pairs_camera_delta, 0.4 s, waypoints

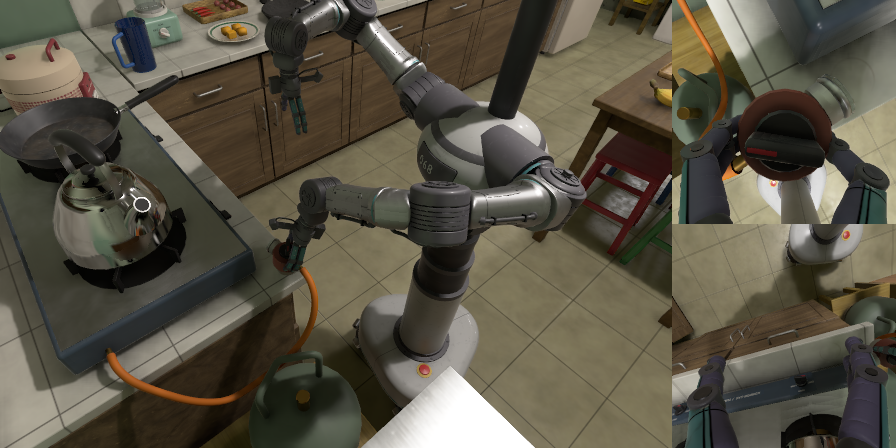R -93 -228 889, -1 69 73, 45 65 -61, 83, tips 0 -50 96, 8 49 97, -8 49 97. L -94 64 836, -41 67 62, -13 -71 69, 51, tips 0 31 95, 8 -31 97, -8 -30 97. Camera 1527, 1 -69 -73

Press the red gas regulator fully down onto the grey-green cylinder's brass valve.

R: position x=+0 y=+0 z=+0 | L: position x=+10 y=+61 z=-20 rotation rx=-0.9 ry=-18.4 rz=-17.8 grip=-15 thumb thumb_x=+0 thumb_y=-41 thumb_z=-19 index index_x=+0 index_y=+37 index_z=-13 middle middle_x=+0 middle_y=+35 middle_z=-12
